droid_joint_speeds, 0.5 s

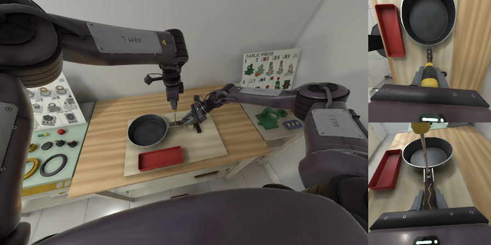R joints 83 45 -111 80 -30 38 -133, 547 -104 70, -2 77 -64, 100 2 0, 29. L joints 122 -9 -129 69 -59 44 74, 545 -48 217, 1 0 -100, 99 -10 1, 29. Torso joints 730. Base. Camera 129 -17 632, 58 -11 -80, -19 -98 0

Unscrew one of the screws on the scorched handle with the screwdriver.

[0.00, 0.00, 0.00, 0.00, 0.00, 0.00, 0.00, 1.00, 0.01, 0.02, 0.00, 0.04, 0.03, -0.02, -1.95, 1.00, 0.000, 0.000, 0.000, 0.000]
